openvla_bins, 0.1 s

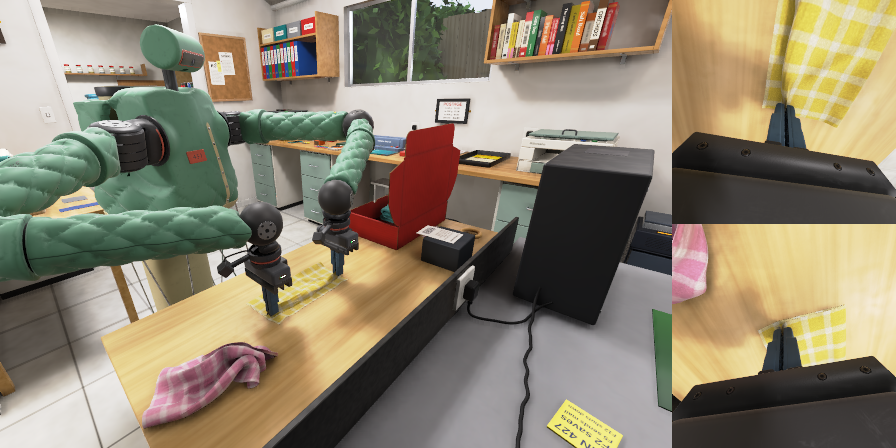R -146 191 700, 3 92 39, -72 -25 64, 2. L 5 126 842, 3 92 39, -72 -25 64, 2. Base. Camera 468, -2 -92 -39

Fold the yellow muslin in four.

129 128 128 128 128 128 84 129 128 128 128 128 128 83 128 128 128
